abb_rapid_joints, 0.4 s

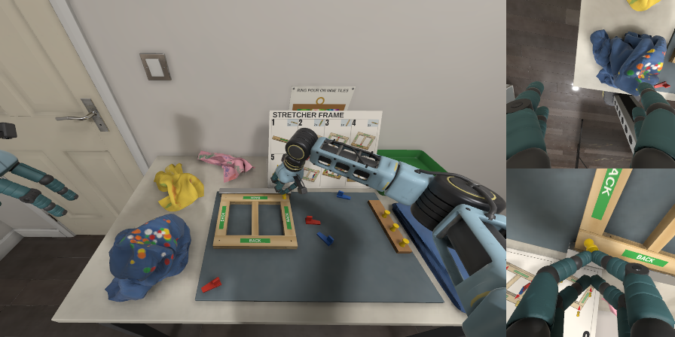R joints 75 42 -79 90 71 -80 -53, 564 -180 873, 24 5 -97, -19 98 1, 0, tips 18 -5 130, 19 7 130, -19 6 131, -19 -7 131. L joints 118 77 -91 107 -76 113 -58, 396 374 1083, 0 0 -100, 0 -100 0, 112, tips 19 66 131, 19 -66 131, -19 -66 131, -19 66 131. Torso joints 650. Base. Camera 132 -9 1359, 74 -11 -66, -14 -99 0
T_ROB_R: MoveAbsJ [74.7,41.8,-78.5,90.2,70.7,-79.6,-52.9], vmax, fine, tool0;
T_ROB_R: g_MoveTo 0.0;
T_ROB_R: Set_thumb [18.3,-4.8,130.0];
T_ROB_R: Set_index [18.6,7.4,130.3];
T_ROB_R: Set_middle [-18.6,6.4,131.1];
T_ROB_R: Set_ring [-18.6,-6.5,130.7];
T_ROB_L: MoveAbsJ [117.6,77.2,-90.9,106.8,-75.9,112.9,-57.6], vmax, fine, tool0;
T_ROB_L: g_MoveTo 111.7;
T_ROB_L: Set_thumb [18.6,66.1,131.0];
T_ROB_L: Set_index [18.6,-66.1,131.0];
T_ROB_L: Set_middle [-18.6,-66.1,131.0];
T_ROB_L: Set_ring [-18.6,66.1,131.0];
Set_torso [650.3];
Set_base [0.0,0.0,0.0];

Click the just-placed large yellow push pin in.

T_ROB_R: MoveAbsJ [73.4,41.9,-79.1,89.4,69.8,-77.6,-53.9], vmax, fine, tool0;
T_ROB_R: g_MoveTo 0.1;
T_ROB_R: Set_thumb [18.2,24.0,110.0];
T_ROB_R: Set_index [18.6,-35.0,94.6];
T_ROB_R: Set_middle [-18.6,-34.3,95.2];
T_ROB_R: Set_ring [-18.6,33.7,96.1];
T_ROB_L: MoveAbsJ [117.5,76.4,-91.0,106.2,-75.9,112.9,-57.4], vmax, fine, tool0;
Set_torso [649.2];
